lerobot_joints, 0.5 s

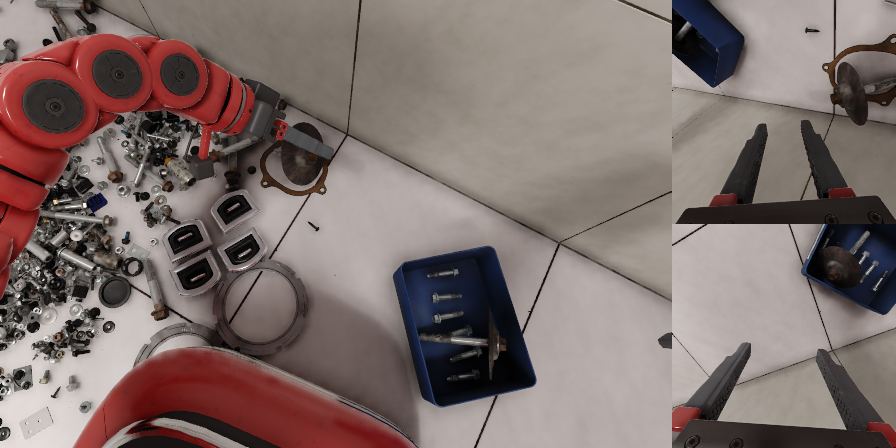R joints 24 7 32 30 72 -39 39, 448 -396 261, 8 -5 -100, 59 81 0, 80. L joints -11 4 27 20 87 -25 -7, 571 122 188, 30 -57 -77, 24 82 -51, 41. Torso joints 114. Camera 319 -5 728, 28 9 -96, 38 -92 2
{"right_j1.pos": 24.3, "right_j2.pos": 6.9, "right_j3.pos": 31.6, "right_j4.pos": 29.6, "right_j5.pos": 72.4, "right_j6.pos": -38.7, "right_j7.pos": 39.5, "right_grip.pos": 100, "left_j1.pos": -11.5, "left_j2.pos": 3.6, "left_j3.pos": 27.1, "left_j4.pos": 20.4, "left_j5.pos": 87.5, "left_j6.pos": -24.9, "left_j7.pos": -7.4, "left_grip.pos": 51, "t1.pos": 114.5}

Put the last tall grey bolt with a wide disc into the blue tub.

{"right_j1.pos": 24.3, "right_j2.pos": 6.9, "right_j3.pos": 31.6, "right_j4.pos": 29.6, "right_j5.pos": 72.4, "right_j6.pos": -38.7, "right_j7.pos": 39.5, "right_grip.pos": 100, "left_j1.pos": -5.6, "left_j2.pos": 3.5, "left_j3.pos": 25.8, "left_j4.pos": 17.0, "left_j5.pos": 88.8, "left_j6.pos": -23.8, "left_j7.pos": -14.6, "left_grip.pos": 56, "t1.pos": 114.5}
